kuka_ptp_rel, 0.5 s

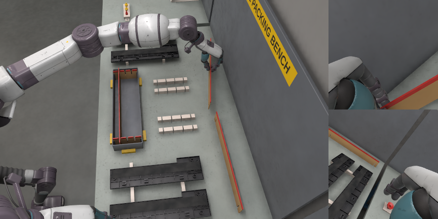R joints 152 76 -70 126 -88 98 -130, 560 -331 301, 0 0 -100, 100 0 0, 119, tips 21 -14 152, 30 130 154, 6 130 155. L joints 134 35 -90 43 92 -56 -3, 1078 392 97, 6 0 -100, -98 17 -6, 0, tips 21 -49 153, 30 -67 155, 6 -68 154. Torso joints 256. Base. Camera 749 -494 1048, 6 57 -82, 99 -11 0

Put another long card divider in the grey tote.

R: PTP_REL {A1 -0.11, A2 -0.07, A3 -0.09, A4 -0.02, A5 -0.10, A6 -0.07, A7 0.02}
L: PTP_REL {A1 5.88, A2 8.72, A3 -2.58, A4 19.62, A5 -4.66, A6 -3.51, A7 14.37}
